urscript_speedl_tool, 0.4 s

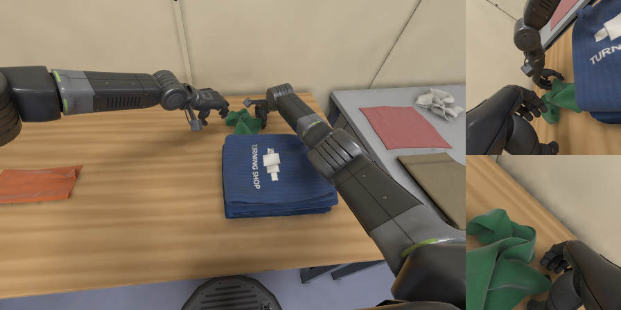R 122 567 656, 1 100 2, -17 -1 98, 58, tips 15 10 124, 21 84 125, 4 83 125, -13 84 122, -27 86 110. L -62 440 519, -4 94 34, -86 14 -49, 49, tips 15 -15 124, 21 -79 126, 4 -79 126, -13 -79 122, -27 -81 110. Base. Head -6 49. Camera 1387, 0 77 63, 100 0 0

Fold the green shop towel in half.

speedl(in_tool([0.004, 0.002, -0.002, 0.01, 0.00, 0.00]), a=5) # right
rq_move(107) # right
set_thumb([0.000, 0.007, 0.000]) # right
set_index([0.000, -0.004, 0.000]) # right
set_middle([0.000, 0.000, 0.000]) # right
set_ring([0.000, -0.007, 0.000]) # right
set_little([0.000, -0.008, 0.000]) # right
speedl(in_tool([0.000, 0.000, 0.000, 0.00, 0.00, 0.00]), a=5) # left
rq_move(124) # left
set_thumb([0.000, 0.000, 0.000]) # left
set_index([0.000, 0.000, 0.000]) # left
set_middle([0.000, 0.000, 0.000]) # left
set_ring([0.000, 0.000, 0.000]) # left
set_little([0.000, 0.000, 0.000]) # left
set_base([0.000, 0.000, 0.000])
set_head([0.00, 0.00])
